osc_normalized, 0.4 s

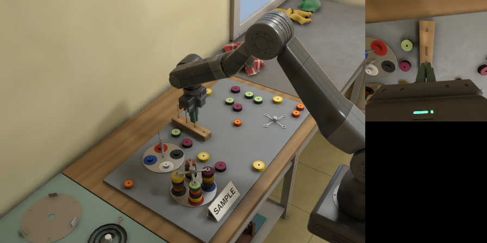R 688 -24 76, 0 0 -100, 0 -100 0, 3. Base. Camera -3 862 983, 50 -59 -63, -79 -60 -6

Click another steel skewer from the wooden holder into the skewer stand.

[0.032, 0.183, 0.342, 0.000, 0.000, 0.000, 1.00, 0.000, 0.000, 0.000]
